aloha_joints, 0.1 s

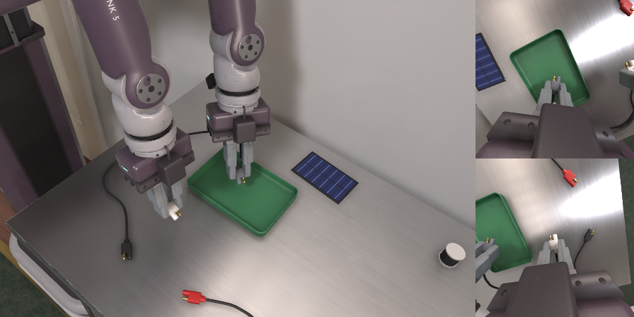R joints -23 53 25 89 -54 7 85, 455 -48 908, 18 -3 -98, -16 -99 1, 16. L joints -10 47 42 74 78 7 -105, 492 88 897, 23 -17 -96, -60 -80 0, 16. Torso joints 866. Camera 723 -283 1427, -35 55 -76, 79 60 7
[-0.166, 0.826, 0.737, 1.295, 1.367, 0.131, -1.830, 0.17, -0.396, 0.917, 0.443, 1.556, -0.948, 0.123, 1.489, 0.17, 0.866]

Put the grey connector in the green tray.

[-0.183, 0.915, 0.682, 1.263, 1.364, 0.112, -1.780, 0.00, -0.382, 1.016, 0.439, 1.457, -0.918, 0.127, 1.509, 0.00, 0.866]
